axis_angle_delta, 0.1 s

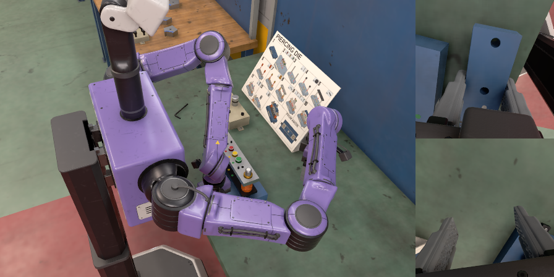R 541 -140 153, 0 0 -100, -81 -59 0, 72. L 240 -76 35, 0 0 -100, -99 -11 0, 46. Base. Camera -37 -735 1077, 26 65 -71, 93 -37 -1

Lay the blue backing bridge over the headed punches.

right position: -0.1 0.0 0.0; rotation: -0.51 -0.86 0.02 0.1
left position: 2.1 1.8 6.8; rotation: 0.01 0.01 -1.00 1.0; gripper: 3.6
base: 0.0 0.0 0.0
